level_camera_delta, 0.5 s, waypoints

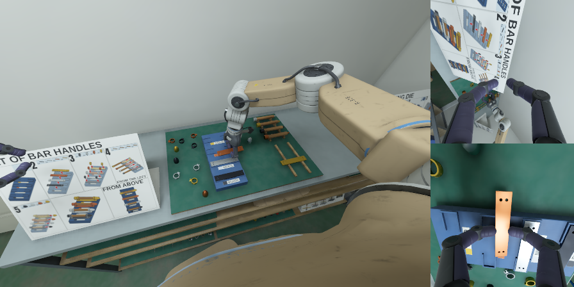R 72 574 453, -3 100 8, 28 8 -96, 18, tips 0 -18 130, 0 17 131. L -438 289 203, 22 67 71, -34 -64 70, 14, tips 0 16 146, 0 -15 147. Base. Head -26 49. Camera 1419, 0 75 66, 100 0 0

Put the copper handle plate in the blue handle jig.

R493482502500500500485t500506497i500489495 L500500500500500500499t500500500i500500500 B500500500 E504498
